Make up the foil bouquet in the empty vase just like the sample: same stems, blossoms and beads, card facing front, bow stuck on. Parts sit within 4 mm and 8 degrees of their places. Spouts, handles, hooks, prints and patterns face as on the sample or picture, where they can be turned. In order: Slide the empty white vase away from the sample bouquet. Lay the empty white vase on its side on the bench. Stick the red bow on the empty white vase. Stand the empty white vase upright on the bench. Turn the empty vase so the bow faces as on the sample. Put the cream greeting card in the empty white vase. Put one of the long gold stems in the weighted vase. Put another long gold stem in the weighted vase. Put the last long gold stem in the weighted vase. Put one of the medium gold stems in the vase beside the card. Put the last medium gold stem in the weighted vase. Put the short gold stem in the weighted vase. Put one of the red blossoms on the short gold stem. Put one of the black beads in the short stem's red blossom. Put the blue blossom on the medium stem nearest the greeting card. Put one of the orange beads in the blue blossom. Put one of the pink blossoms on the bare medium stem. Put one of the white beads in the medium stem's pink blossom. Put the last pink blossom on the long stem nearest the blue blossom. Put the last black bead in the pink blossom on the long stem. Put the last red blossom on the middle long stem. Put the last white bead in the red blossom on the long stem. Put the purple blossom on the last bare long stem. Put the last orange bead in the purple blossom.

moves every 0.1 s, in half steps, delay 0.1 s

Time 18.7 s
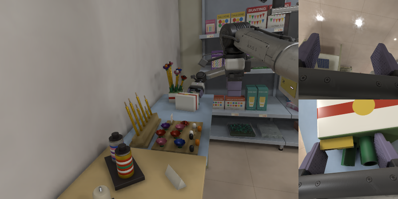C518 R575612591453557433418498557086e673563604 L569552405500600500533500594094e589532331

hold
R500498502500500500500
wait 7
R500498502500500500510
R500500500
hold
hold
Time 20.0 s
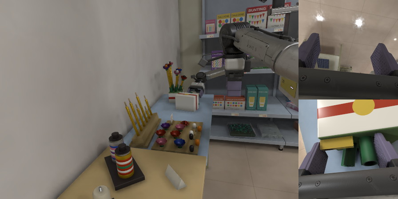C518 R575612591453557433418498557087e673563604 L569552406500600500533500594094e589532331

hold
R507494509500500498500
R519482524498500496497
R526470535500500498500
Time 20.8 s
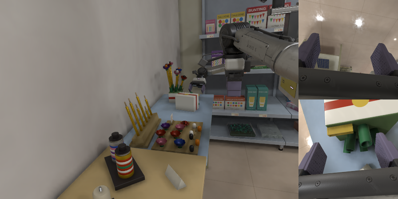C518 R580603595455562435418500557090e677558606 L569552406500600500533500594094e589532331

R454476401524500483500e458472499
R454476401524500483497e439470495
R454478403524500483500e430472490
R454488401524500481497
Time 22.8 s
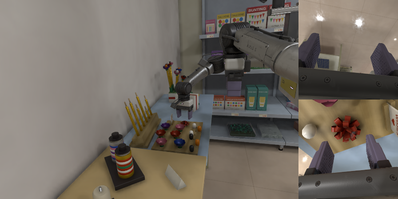C518 R544621514500600500418500557060e607552562 L569552406500600500533500594094e589532331

R498508496
R495522489
R494532487
R497534490
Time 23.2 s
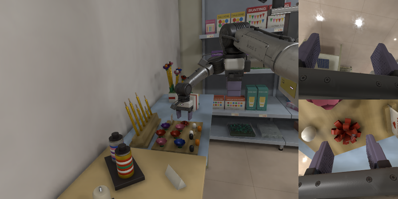C518 R544624512500600499418501557060e606555560 L569552406500600500533500594094e589532331

R498532496
R500528500
R500522500
R500516500
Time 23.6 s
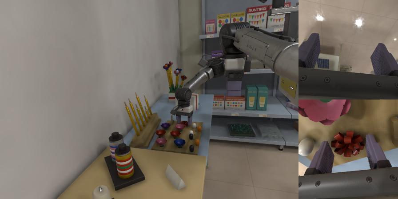C518 R543631512500600500418500557060e605559558 L569552406500600500533500594094e589532331

R500508500
R500502500
R500502500502500500497
hold
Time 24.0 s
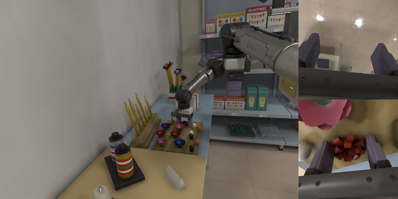C518 R543632512500600500418500557060e605560558 L569552406500600500533500594094e589532331

hold
hold
R500502500500500500497
hold
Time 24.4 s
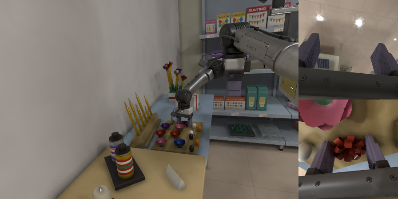C518 R543632512500600500417500556056e605560558 L569552406500600500533500594094e589532331

hold
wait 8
R500502500500500500497
R500502500500500500496
R500502500500500500509
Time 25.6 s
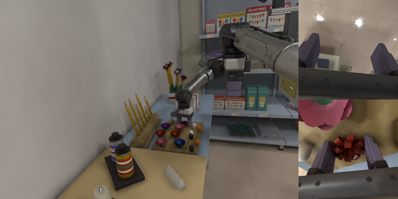C518 R543632512500600500417500556053e605560558 L569552406500600500533500594094e589532331

R500500500500500500497
hold
hold
hold
R500500500500500500496
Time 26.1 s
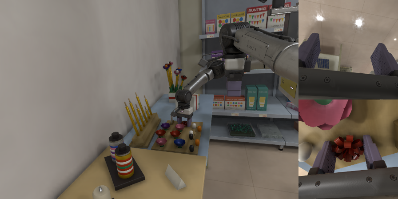C518 R543632512500600500417500556051e605560558 L569552406500600500533500594094e589532331

R500500500500500500509
R500500500500500500497
hold
hold
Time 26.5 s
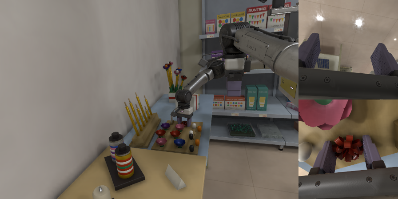C518 R543632512500600500417500556049e605560558 L569552406500600500533500594094e589532331

hold
hold
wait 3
R500498500
hold
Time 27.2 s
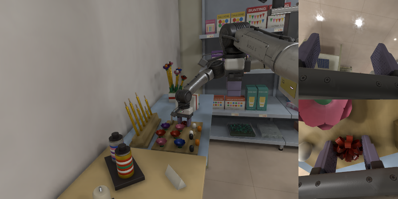C518 R543632512500600500417500556047e605560558 L569552406500600500533500594094e589532331

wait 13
R500498500
R500496500
R500494500
R500492500
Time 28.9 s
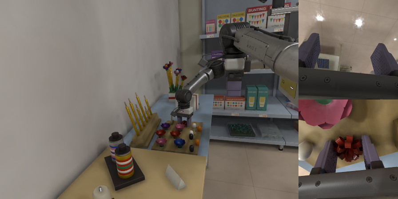C518 R543632512500600500417500556047e605559558 L569552406500600500533500594094e589532331

R500488500
R500486500e498486500
R500486500
R500486498
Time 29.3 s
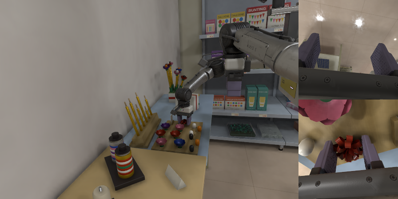C518 R543629512500600500417500556047e605557559 L569552406500600500533500594094e589531331

R500486500
R500484500
R500488500
R500492500
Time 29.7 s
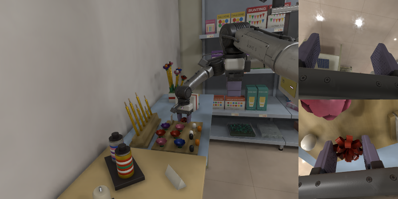C518 R543626512500600500417500556047e605555559 L569552406500600500533500594094e589531331

hold
hold
hold
R501482508
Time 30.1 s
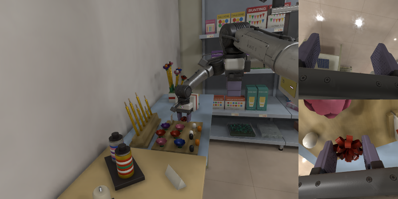C518 R543625512500600500417500556047e605555559 L569552406500600500533500594094e589531331

R504462520
R512454551
R522452580e539464560
R528450599e553462570
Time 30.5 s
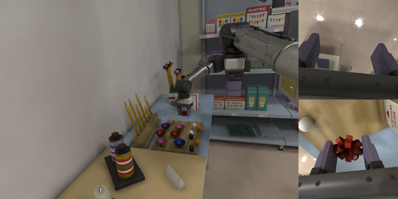C518 R546616522500600500417500556047e610549568 L569552406500600500533500594094e589531330

R526450604e554466568
R527454606
R529456607
R529462611
